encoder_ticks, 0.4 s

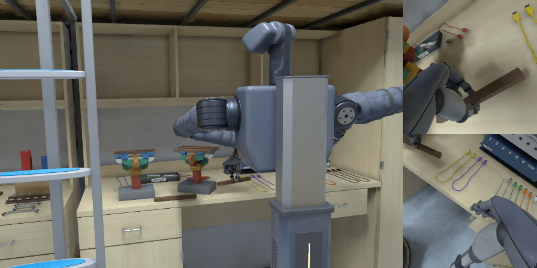R joints 15 101 -35 128 89 -36 23, 384 -326 157, -18 21 -96, 96 26 -12, 96, tips 15 -12 123, 21 106 124, 4 106 125, -13 107 122, -28 104 102. L joints 79 15 -104 93 42 -87 112, 553 30 67, 0 0 -100, -91 -42 0, 6, tips 15 -31 125, 16 -60 126, 7 -44 68, -10 -41 61, -21 -40 55. Torso joints 677. Base. Camera -998 427 478, 98 -15 -11, -15 -99 -2
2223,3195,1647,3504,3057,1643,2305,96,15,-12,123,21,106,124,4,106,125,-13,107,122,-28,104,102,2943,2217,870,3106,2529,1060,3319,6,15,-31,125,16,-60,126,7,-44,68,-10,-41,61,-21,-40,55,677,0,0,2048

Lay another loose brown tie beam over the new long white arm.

2224,3197,1647,3505,3060,1643,2305,96,15,-12,123,21,106,124,4,106,125,-13,107,122,-28,104,102,3051,2240,947,3173,2638,974,3273,0,15,-38,123,17,-52,124,6,-44,67,-11,-42,60,-20,-40,55,676,0,0,2048
